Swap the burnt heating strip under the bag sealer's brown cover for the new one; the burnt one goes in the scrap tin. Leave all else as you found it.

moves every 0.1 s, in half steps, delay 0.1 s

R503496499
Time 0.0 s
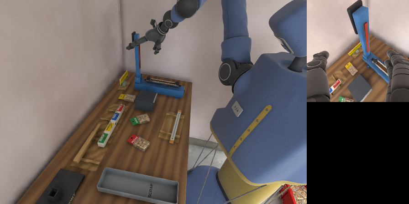C538 R494589482452573549584521551152t500408677i515590678m485590678e598479513

B500503500
B499510500
B498519500
B498529499
B497537499
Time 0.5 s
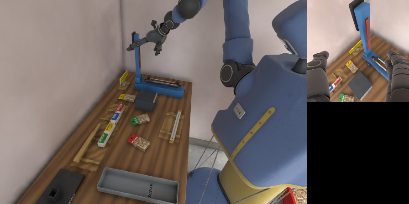C538 R497589475452573549584521550152t500408677i515590678m485590678e601479505

B496546499
B495552500
R503498499 B495558499
B495562499
B494566499
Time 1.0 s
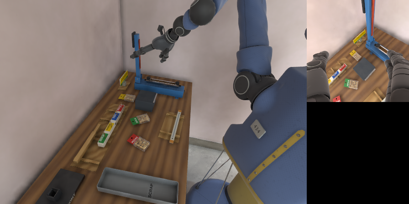C538 R505589447453573549584521550152t500408677i515590678m485590678e610479477

B494567499
B494568499
B495566499
B495562499
B495557499
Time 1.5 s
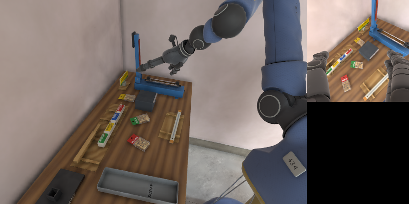C538 R515589415453573550584521550152t500408677i515590678m485590678e618479448

B495553500
B496546500
B497539499
B497530499
B498521500
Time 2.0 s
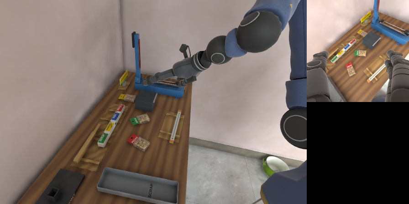C538 R523589389453573550584521550152t500408677i515590678m485590678e627479419

B499511500
hold
hold
hold
hold
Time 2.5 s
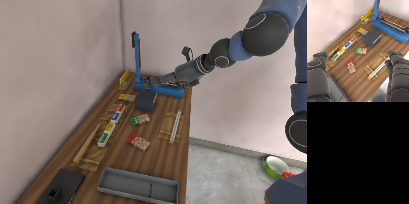C538 R523590387453573549584521550152t500408677i515590678m485590678e628479417

hold
hold
hold
hold
hold
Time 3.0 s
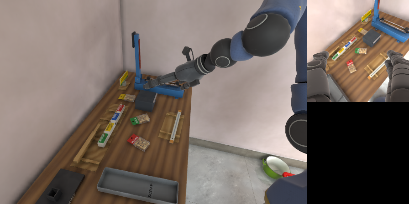C538 R523589387453573550584521550152t500408677i515590678m485590678e628479416

R503496497
hold
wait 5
R507502511497504501500t500504500i500496500m500496500
R511508529490510503500t500512500i500488500m500488500
R517518555483518507500e537554570
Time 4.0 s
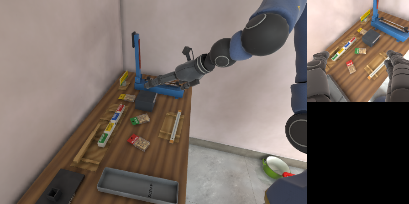C538 R524590390454574549586523546148t500414677i515585679m485585679e630482420

R523526580478526509500t500510499i500490499m500490499e564550565
R528530595471532509500t500508499i500490499m500490499e577560570
R529530597468540512500t500507500i500489500m500489500e586554558
R529534605464548513500t500506500i500488500m500488500e583558553
R532532609460556511500t500506500i500488500m500488500e574574560
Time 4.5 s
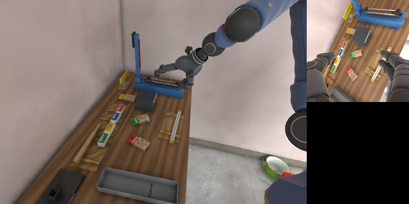C538 R530599413460582541592538511119t500427677i515569678m485569678e646494434

R532534609459562509500t500507500i500488500m500488500e560580559
R529536610459566507500t500508500i500488500m500488500e549570547
R529536610460570505500t500509500i500488500m500488500e541530516
R531534611463574504500t500509500i500488496m500488496e528504499
R532532609468574501500t500509500i500488490m500488490e512516508
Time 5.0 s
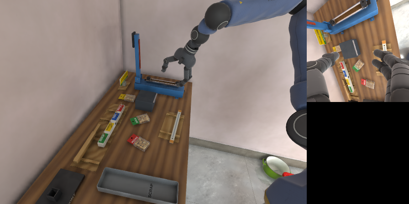C538 R538610443475594525574535442089t500438677i515550678m485550678e663510446

R530534612468574499500t500509500i500487483m500487483e500534523
R529538612472570496500t500509500i500488486m500488486e487534525
R528536607475566493500t500512493i500490492m500490492e470500506
R526532600480564491500t500512489i500497498m500497498e460490501
R525526591484558490500t500512485i500497500m500497500e457508513
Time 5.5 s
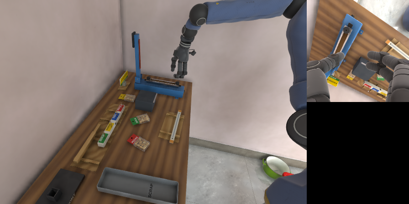C538 R547622476492599507512508401051t500457671i515531660m485531660e660514449

R521524573488546492500t500512488i500498500m500498500e459514515
R517520561492540493500i500499500m500499500e453492501
R510512537496528494500t500500503i500496499m500496499e460488494
R508504520498516495500t500494504i500499500m500499500
R506500508501508498500t500500499
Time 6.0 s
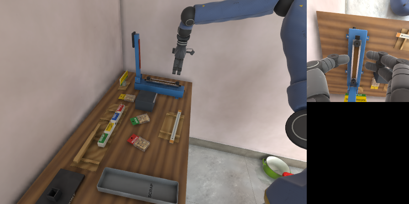C538 R551627491500600500481500402039t500466662i515528660m485528660e652513450

Rt500503496
Ri500501500m500501500
Rt500503499
Rt500503499
hold
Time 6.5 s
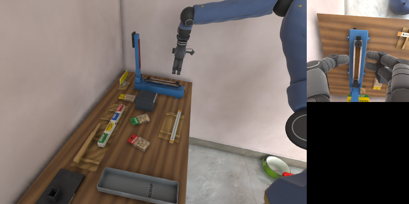C538 R551628491500600500479500402037t500469659i515528660m485528660e652513450

R501496496t500501500
R502494494
R503494497
hold
R503496499
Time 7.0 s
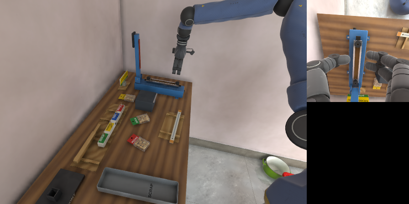C538 R551627491500600500479501402036t500470659i515529660m485529660e652513450

hold
R503502497
R507516498
R513534498
R519556500499498502500
R522566499
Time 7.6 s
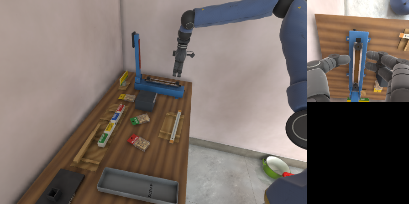C538 R553633491500600500479500402036t500470659i515529660m485529660e653515451

R520556498500500500500
R513540498
R508530496
R503520497
R503512499
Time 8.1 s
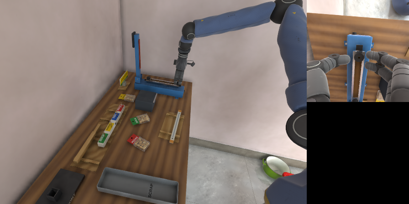C538 R556648491500600500479500402036t500470659i515529660m485529660e655522455

R501506498
R501504498
hold
hold
hold
R501500498
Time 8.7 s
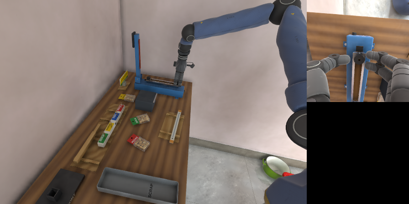C538 R556649491500600500479500402036t500470659i515529660m485529660e654523455

R499502497
hold
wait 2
Rt500505500i500495500m500495500
hold
Ri500495500m500495500
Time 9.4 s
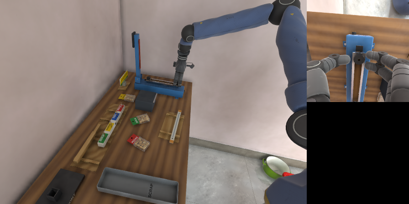C538 R556650491500600500479500402032t500472659i515526660m485526660e654523456

Rt500503500i500495500m500495500
Ri500495500m500495500
Rt500503500i500495500m500495500
Rt500503500i500495500m500495500
Rt500504500i500501500m500501500
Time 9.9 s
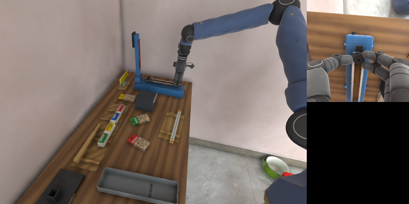C538 R556650491500600500479500402021t500477659i515520660m485520660e654523456

R502498501t500500499i500499499m500499499
Rt500505496i500494497m500494497
Rt500510493i500488494m500488494
Rt500515492i500485493m500485493
R500496500500478500500t500513493
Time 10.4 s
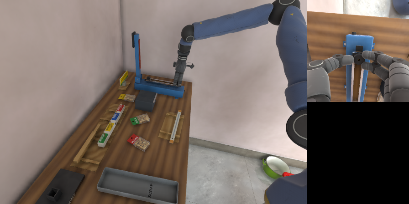C538 R556650491500600500479500402016t500479657i515518659m485518659e654523456

R500494500500440500500t500514493i500486494m500486494
R500494500502412501500
R498494499502402501500
R498496499500398500500i500486493
R499496497500398500500
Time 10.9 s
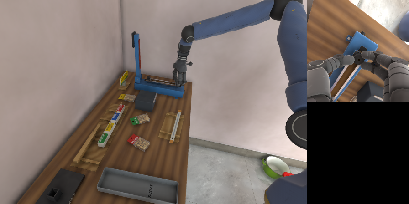C538 R556650491500600500545500411015t500480657i515518660m485518660e649515451

R499496497500400500500
R501496498500434500500
R501496498499474502500
hold
hold
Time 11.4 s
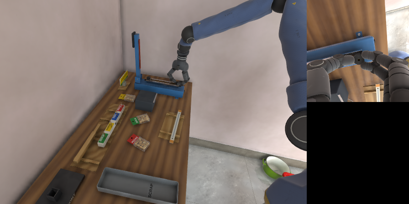C538 R555650491500600500587500451015t500480657i515518660m485518660e646510448

hold
hold
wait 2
R501496498500504500500t500509495i500490495m500490495
R499496497500506500500t500503499i500497499m500497499
R499496497500508500500t500499500i500501500m500501500
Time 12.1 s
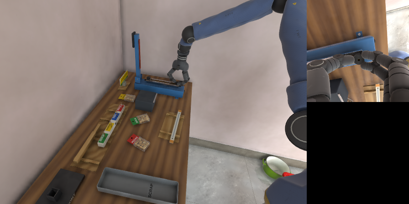C538 R555650491499600500586500449016t500480657i515518660m485518660e646510448

R498496499500512500500t500498500i500502500m500502500
R494498504501522498500t500497500i500503500m500503500
R494498511501532498500t500495500i500504499m500504499
R509498516500538500500t500497500i500503499m500503499
R530498517500540500500i500502499
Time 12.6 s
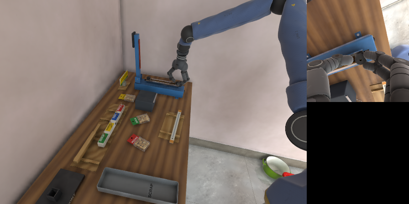C538 R555650492500600500574500433028t500475658i515524660m485527661e647513450

R542498494500540500500t500499501i500501500
R538498465500538500500m500496498
R504496463500522500500i500499500m500498499
R472494477m500499500
R457498470t500504499
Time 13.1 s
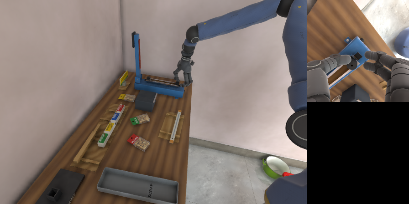C538 R560650489500600500551500414033t500469660i515525660m485525659e653514450

R460500463t500507498
R470500489t500509497
R478498526500500500500t500508497
R499498540t500502499
R524498534t500499500
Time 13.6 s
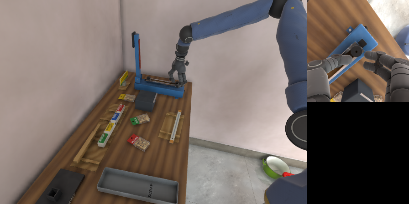C538 R551650489500600500551500414027t500476658i515526660m485525660e647516452

R539496527t500498501
R543498515t500498501i500495499
R542498489m500497500
R531496466
R499496466
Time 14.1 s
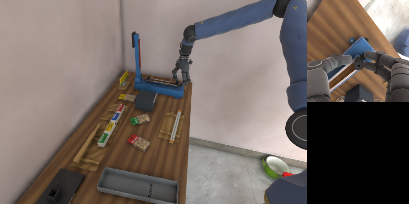C538 R561650491500600500551500414028t500474659i515524660m485525660e654514450

R470496477
R457498470
R460498463t500506498
R470500489t500509497
R478498526t500508497
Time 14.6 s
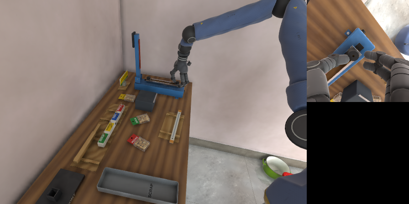C538 R553650485500600500551500414030t500472660i515524660m485524660e649515451

R499498540t500502499
R524498534t500499500
R539496527t500498501
R543498515
R542496489
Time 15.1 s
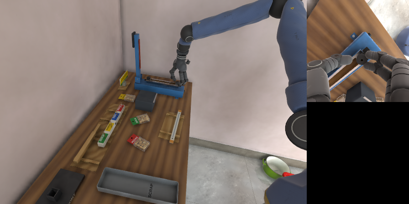C538 R557650493500600499551500414029t500475658i515525660m485528661e650515451

R531496466m500496499
R500496464
R472496477
R459500471
R460500463t500506498
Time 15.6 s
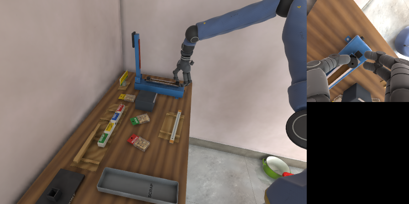C538 R558650489499600500550500414034t500468660i515524660m485524660e652514450

R466500488t500509497
R476498526t500508497
R501498539t500502499
R524498534t500499501
R539496527t500498501
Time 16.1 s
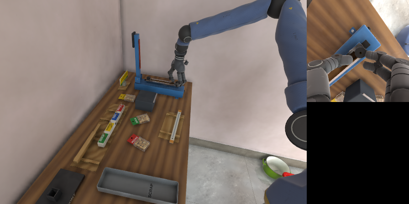C538 R553650491500600499551499414028t500476658i515529661m485524660e648515451

R543498515
R542496489m500498499
R531496466
R501496466
R473496480
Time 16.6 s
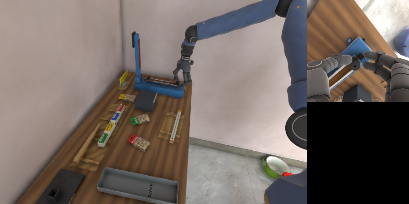C538 R562650490500600500551500414030t500472659i515524660m485525660e654513450

R471498486
Rt500506498
Rt500507498
Rt500508498
R503500492t500509497
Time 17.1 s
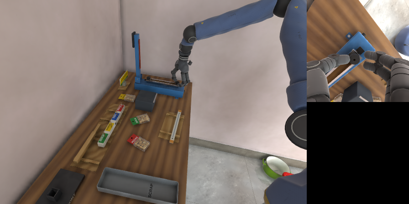C538 R557649488500600500551500414033t500469660i515524660m485525660e652514450

Rt500510496
R493500478t500511496
R480498467t500512496
R474498489
R479498524t500511496
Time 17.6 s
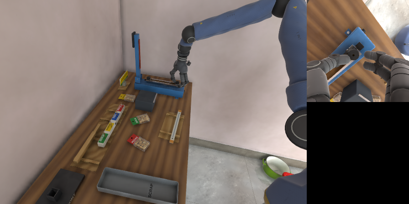C538 R554650485500600500552500414030t500472659i515524660m485525660e650514451

R497498539t500503499
R522498535t500495502
R539498527t500493502
R543500517t500494502i500495499
R541498491m500498500
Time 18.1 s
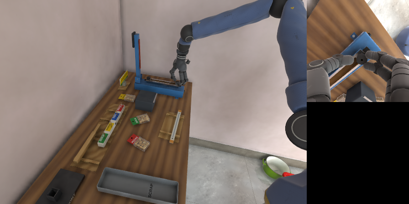C538 R556650493500600499551500414027t500477658i515526660m485527660e649515451

R533498467m500496500
R504496465i500501500m500498500
R472494477
R457498472
R460498463t500506498
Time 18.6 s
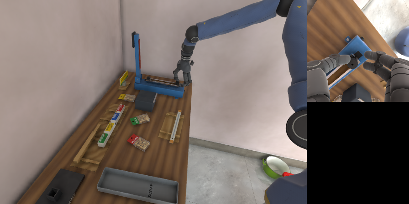C538 R558650489499600500550500414034t500468661i515525660m485524660e652514450

R469496487t500509497
R475494523t500509497
R497498539t500503499
R522502535t500499500
R539500527i500496499
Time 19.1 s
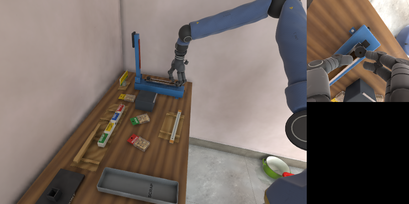C538 R552650490500600499551499414027t500477658i515528661m485524660e646515451

R545500516t500498501i500494499
R541496491
R532494469i500499500
R504494465
R472496477
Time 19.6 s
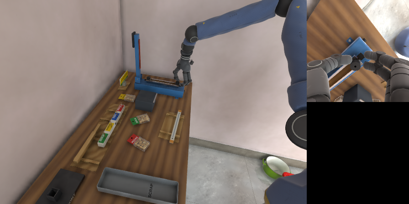C538 R562650490500600500551500414029t500473659i515524660m485525660e654513449

R457500472
R458502462t500506498
R469500485t500508497
R477494524t500508497
R497494539t500503499
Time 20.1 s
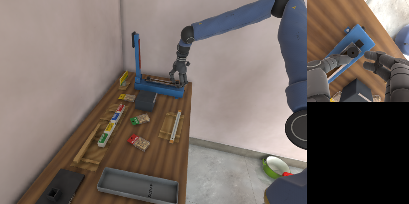C538 R552650487500600500551500414027t500474658i515524660m485524660e647515451

R522500533t500499500
R539500527t500498501
R545500518
R541496491
R531494466
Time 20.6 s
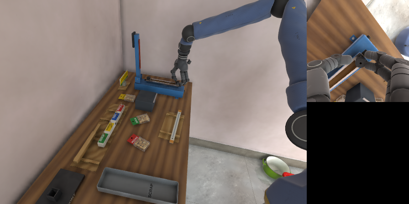C538 R559650493500600500551500414029t500475658i515525660m485527661e652514450

R502494465
R472496477e478518514
R457500472
R454502461
R460498482t500508497
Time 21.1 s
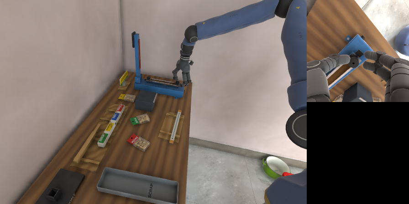C538 R558649489499600500550500413034t500468661i515524660m485524660e653514451

R471494517t500510496
R496494537t500504499
R522500535t500500501
R539500528t500498501
R545500518502502501500i500494498
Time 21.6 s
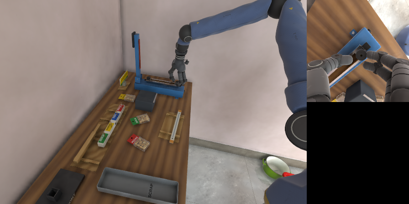C538 R554650492500600500551500414028t500476658i515528661m485524660e649516451

R539498486500532500500
R531494460500566500500i500499500
R505492468500584500500
R473496503498592499500
R466500520498570499500
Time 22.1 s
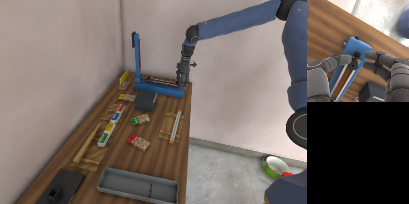C538 R561649488499600500511501401029t500473659i515524660m485525660e657518452

R483500511500530500500
hold
R503494497i500501500
R503496499500500500500i500499500m500499500
Rt500505500i500495500m500495500
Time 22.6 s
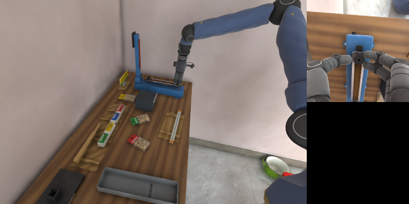C538 R556649491500600500479500402028t500474659i515524660m485524660e654523455

R501498498m500495500
Rt500505500i500495500m500495500
Rt500503500i500495500m500495500
Rt500499499i500499499m500499499
Rt500502498i500497498m500497498
